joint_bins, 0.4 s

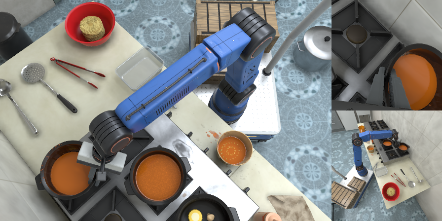R joints 50 10 84 4 57 138, 771 -651 928, 35 -33 -87, -22 -94 27, 11. Camera 858 -416 1832, -35 -1 -94, -2 100 0

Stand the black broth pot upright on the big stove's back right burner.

128 133 133 128 117 126 1
